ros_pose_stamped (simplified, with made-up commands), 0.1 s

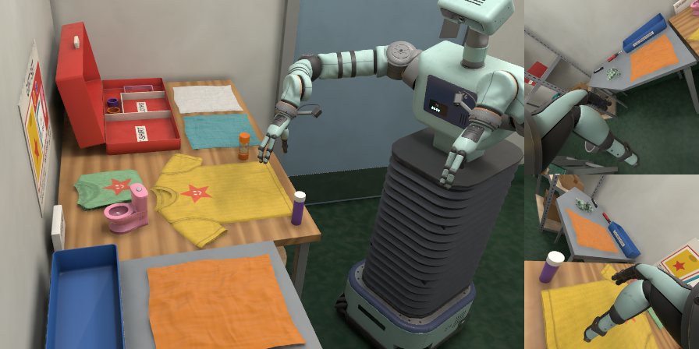R 642 -193 936, 6 9 -99, 97 22 8, 81, tips 13 -10 103, 18 89 104, 3 90 105. L 539 281 1103, 0 0 -100, -97 -23 0, 81, tips 13 10 103, 18 -89 104, 3 -90 105. Base. Camera 1470 730 1671, -54 -64 -55, -79 61 7
right_pose: {position: {x: 0.6420, y: -0.1928, z: 0.9358}, orientation: {x: -0.624, y: -0.779, z: -0.052, w: 0.004}}
right_gripper: {position: 0.0806}
right_thumb: {thumb_x: 0.0126, thumb_y: -0.0104, thumb_z: 0.1033}
right_index: {index_x: 0.0178, index_y: 0.0890, index_z: 0.1043}
right_middle: {middle_x: 0.0034, middle_y: 0.0896, middle_z: 0.1053}
left_pose: {position: {x: 0.5387, y: 0.2814, z: 1.1032}, orientation: {x: 0.783, y: -0.621, z: -0.002, w: 0.000}}
left_gripper: {position: 0.0806}
left_thumb: {thumb_x: 0.0128, thumb_y: 0.0103, thumb_z: 0.1033}
left_index: {index_x: 0.0178, index_y: -0.0891, index_z: 0.1042}
left_middle: {middle_x: 0.0035, middle_y: -0.0896, middle_z: 0.1052}
base: {forward: 0.0000, left: 0.0000, turn_left: 0.000}

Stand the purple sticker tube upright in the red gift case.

right_pose: {position: {x: 0.6464, y: -0.1279, z: 0.9438}, orientation: {x: -0.585, y: -0.810, z: -0.028, w: 0.005}}
left_pose: {position: {x: 0.5386, y: 0.2820, z: 1.1033}, orientation: {x: 0.783, y: -0.622, z: -0.002, w: 0.001}}
